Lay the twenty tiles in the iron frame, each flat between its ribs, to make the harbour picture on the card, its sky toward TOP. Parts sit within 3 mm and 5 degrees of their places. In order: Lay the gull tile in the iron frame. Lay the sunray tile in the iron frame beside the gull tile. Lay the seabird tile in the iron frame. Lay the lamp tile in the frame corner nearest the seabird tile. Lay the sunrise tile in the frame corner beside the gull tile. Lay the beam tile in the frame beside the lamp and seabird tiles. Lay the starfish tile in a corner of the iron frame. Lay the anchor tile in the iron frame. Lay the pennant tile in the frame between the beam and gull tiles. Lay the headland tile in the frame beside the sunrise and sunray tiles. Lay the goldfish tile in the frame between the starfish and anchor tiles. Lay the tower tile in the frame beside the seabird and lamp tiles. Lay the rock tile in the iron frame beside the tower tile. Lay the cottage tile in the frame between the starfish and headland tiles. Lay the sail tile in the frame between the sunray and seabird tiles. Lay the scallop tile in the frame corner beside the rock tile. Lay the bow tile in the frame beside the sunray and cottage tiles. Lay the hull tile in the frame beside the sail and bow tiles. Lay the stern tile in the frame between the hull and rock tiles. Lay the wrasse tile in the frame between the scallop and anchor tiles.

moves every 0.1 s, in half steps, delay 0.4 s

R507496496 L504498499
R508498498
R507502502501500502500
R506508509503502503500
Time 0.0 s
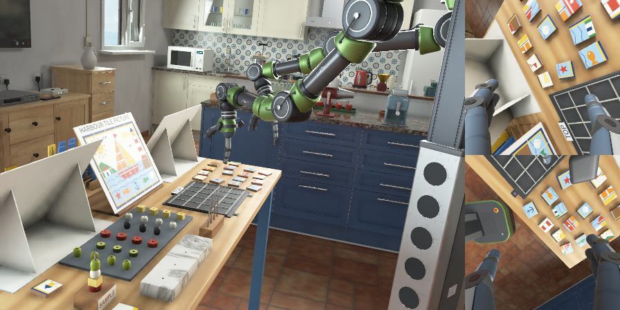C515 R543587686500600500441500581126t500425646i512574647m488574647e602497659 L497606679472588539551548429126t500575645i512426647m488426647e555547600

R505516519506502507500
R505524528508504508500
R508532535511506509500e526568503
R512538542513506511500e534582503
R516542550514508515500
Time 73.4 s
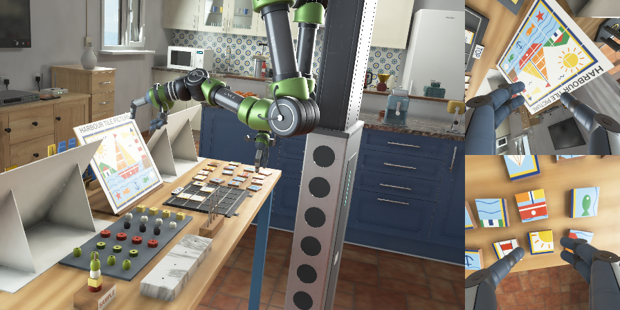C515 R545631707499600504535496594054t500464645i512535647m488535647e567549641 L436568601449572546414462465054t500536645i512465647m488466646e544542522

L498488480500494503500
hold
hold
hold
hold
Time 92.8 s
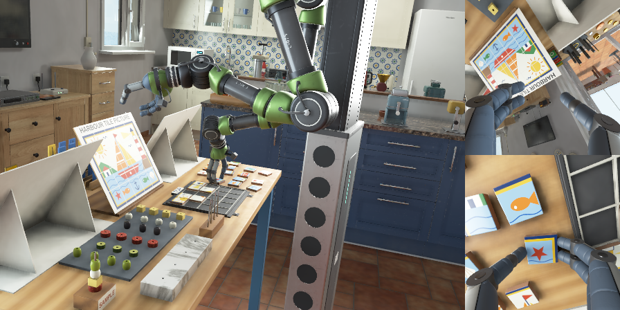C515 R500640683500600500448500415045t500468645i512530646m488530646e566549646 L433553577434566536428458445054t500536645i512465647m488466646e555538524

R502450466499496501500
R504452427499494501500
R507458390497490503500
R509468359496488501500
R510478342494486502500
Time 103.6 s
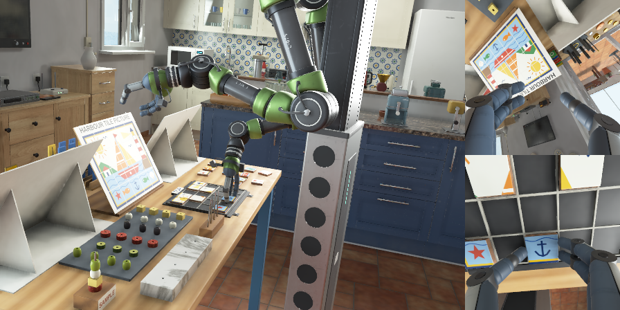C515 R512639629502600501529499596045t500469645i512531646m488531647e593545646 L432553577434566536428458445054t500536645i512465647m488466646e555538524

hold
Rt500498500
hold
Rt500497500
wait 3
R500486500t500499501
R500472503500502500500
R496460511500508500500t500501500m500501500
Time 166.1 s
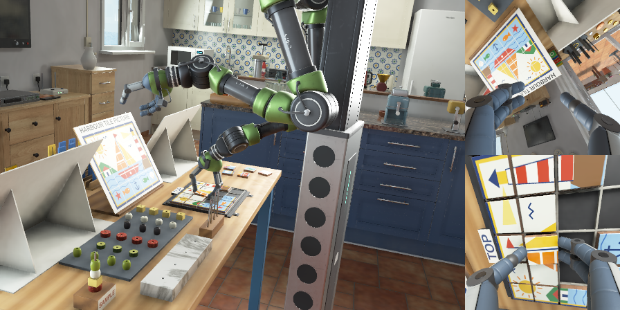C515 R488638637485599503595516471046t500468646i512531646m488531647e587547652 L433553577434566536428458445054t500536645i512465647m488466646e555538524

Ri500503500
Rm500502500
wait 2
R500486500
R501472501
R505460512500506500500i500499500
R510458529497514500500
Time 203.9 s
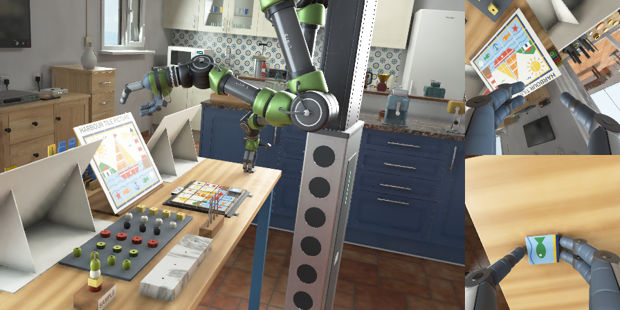C515 R537640732500600500464499407053t500464645i512534646m488534646e566549645 L433553577434566536428458445054t500536645i512465647m488466646e555538524

hold
Rt500505499i500496499m500496499
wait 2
R500488497
R499472496
R492458488
R486454475
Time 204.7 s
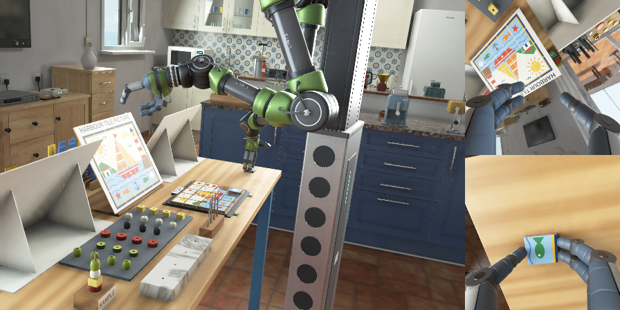C515 R537640732500600500464499407045t500468645i512530646m488530646e566549645 L433553577434566536428458445054t500536645i512465647m488466646e555538524

R469458447500496500500
R454462421500488500500
R443468390500472500500
R439474370501458501500
R441482358500442503500
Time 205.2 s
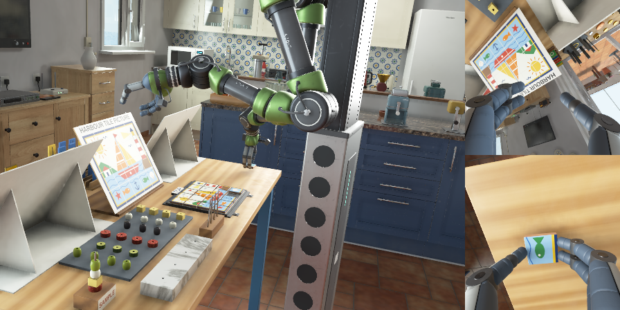C515 R536635730499600499464499407045t500468645i512530646m488530646e568549642 L432553578434566536428458445054t500536645i512465647m488466646e555538524

R447488349500430503500
R456492344501418504500
R464496342501410504500
R473500340501404504500
R480504339501400504500
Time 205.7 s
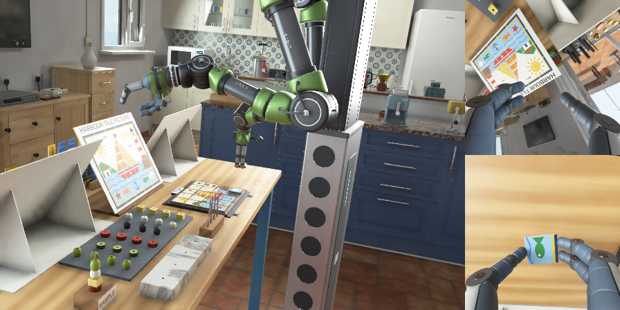C515 R523628705500600500491500400045t500468645i512530646m488530646e580547631 L432553577434566536428458445054t500536645i512465647m488466646e555538524

R489510339502398506500
R494514342502398506500
R499520357503406503500
R502522378501418501500
R503524409501438501500
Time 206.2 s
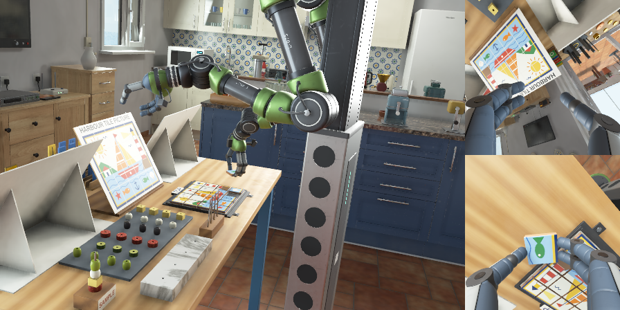C515 R516627674498600502549503413045t500468645i512530646m488530646e603541635 L433553577434566536428458445054t500536645i512465647m488466646e555538524

R502524436500456500500
R502518463499476501500
hold
hold
hold
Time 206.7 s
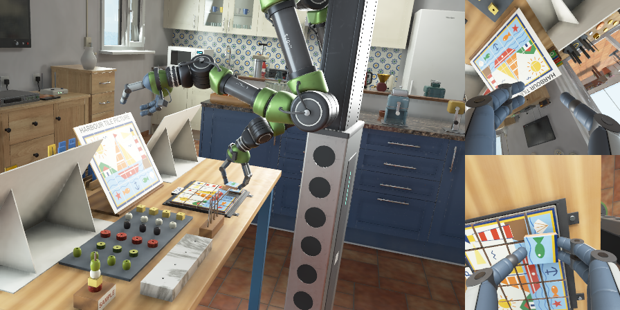C515 R516631645494600503593506463045t500468645i512530646m488530646e609538658 L433553578434566536428458445054t500536645i512465647m488466646e555538524

hold
R501510499497500500500
R500518497
R500522497497500500500
R499518499t500503500i500498500m500498500
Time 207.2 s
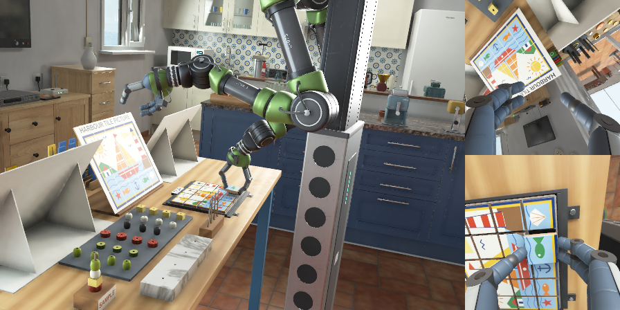C515 R516633641494600502595507470045t500468645i512530646m488530646e607538661 L433553577434566536428458445054t500536645i512465647m488466646e555538524

Rt500501500i500499500m500499500
Rt500499500i500501500m500501500
Rt500498500i500502500m500502500
Rt500497500i500503500m500503500
Rt500497500
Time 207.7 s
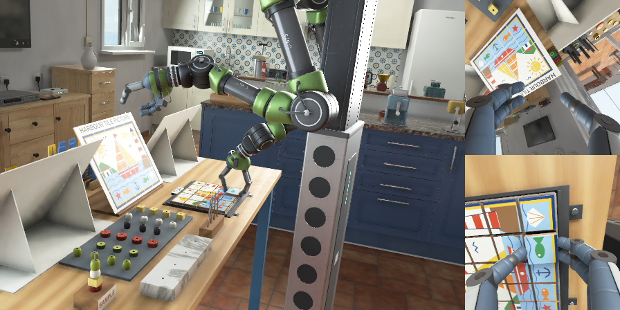C515 R516636641494600500595506470045t500468645i512530646m488530646e607539660 L433553577434566536428458445054t500536645i512465647m488466646e555538524

hold
Rt500498500
Rt500498500
hold
Rt500499500
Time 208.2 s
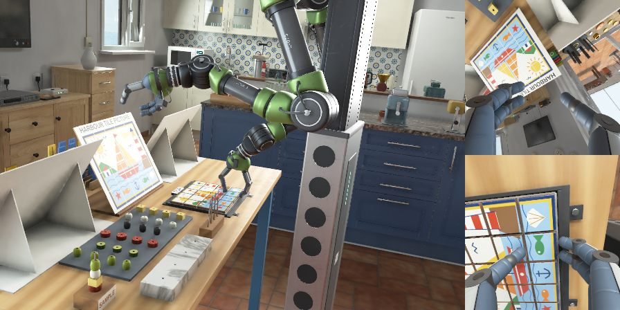C515 R516637641494600500595506470051t500465645i512533646m488533646e606539660 L433553577434566536428458445054t500536645i512465647m488466646e555538524

hold
Rt500501500
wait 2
R500484500
R501468499
R509452498i500501500m500501500
R523442499500500497500
R551430497i500502500
R578422495500500494500t500499500m500501500
R590430496500500494500
R587444495499500493500
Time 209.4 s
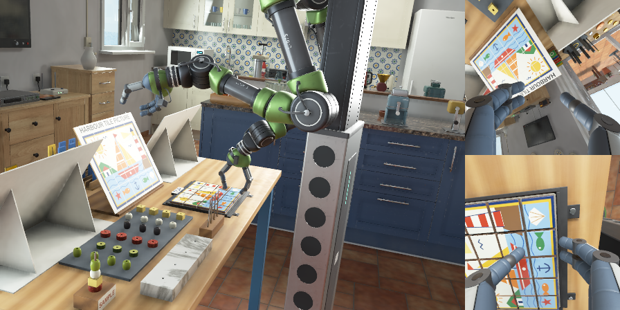C515 R516632641494600500595506470052t500464645i512533646m488533646e608538661 L433553577434566536428458445054t500536645i512465647m488466646e555538524

R580456496
R571462496500500494500
R561468497500500494500
R548474497
R533484498
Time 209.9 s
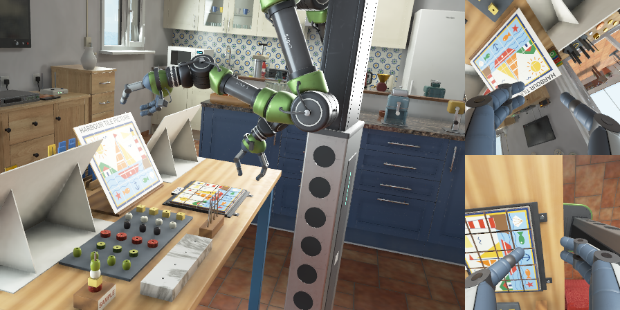C515 R531618640497600500595503470054t500464645i512535646m488534646e615528679 L433552577434566536428458445054t500536645i512465647m488466646e555538524

hold
R506498498
hold
hold
hold
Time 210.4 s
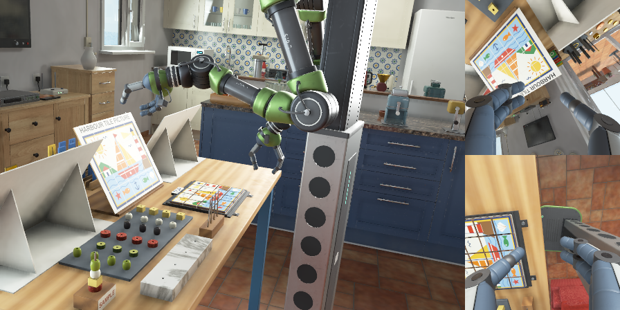C515 R543611640500600500595500470054t500464645i512535646m488534646e593522707 L433553578434566536428458445054t500536645i512465647m488466646e555538524

hold
hold
R499500499
hold
hold
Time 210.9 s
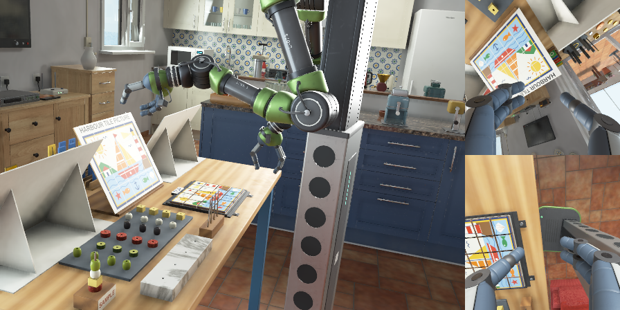C515 R544611640500600500595500470054t500464645i512535646m488534646e591522707 L433552577434566536428458445054t500536645i512465647m488466646e555538524

hold
hold
hold
hold
hold
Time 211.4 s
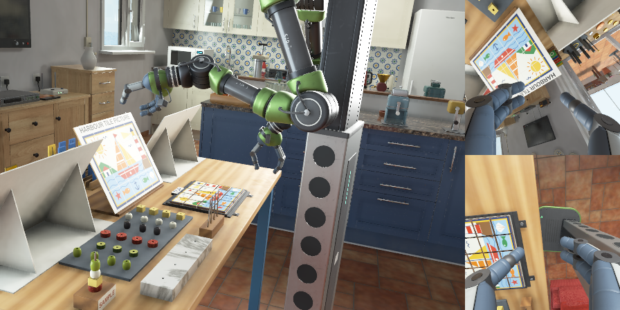C515 R544611640500600500595500470054t500464645i512535646m488534646e591522707 L433553578434566536428458445054t500536645i512465647m488466646e555538524

hold
hold
hold
hold
hold
